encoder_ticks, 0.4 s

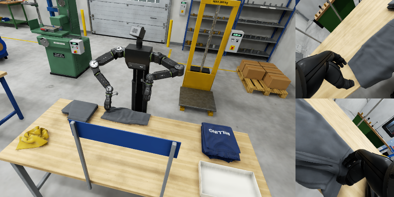R joints 70 45 -116 100 17 -44 91, 499 -182 33, 0 0 -100, 99 14 0, 34, tips 13 16 105, 17 63 105, 3 63 105, -10 63 102, -23 65 92. L joints 88 56 -99 120 60 -72 70, 476 190 233, -21 0 -98, -98 0 21, 48, tips 12 -9 105, 18 -70 105, 3 -69 105, -11 -70 102, -23 -72 91. Torso joints 841. Base. Camera 1745 409 1155, -80 -13 -58, -21 98 7
2846,2561,728,3189,2243,1544,3081,34,13,16,105,17,63,105,3,63,105,-10,63,102,-23,65,92,3054,2688,925,3416,2734,1231,2843,48,12,-9,105,18,-70,105,3,-69,105,-11,-70,102,-23,-72,91,841,0,0,2048

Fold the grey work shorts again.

2836,2555,728,3175,2239,1551,3080,35,13,16,105,17,63,105,3,63,105,-10,63,102,-23,65,92,3054,2689,925,3415,2734,1231,2842,48,12,-9,105,18,-69,105,3,-70,105,-11,-70,102,-23,-72,91,841,0,0,2048
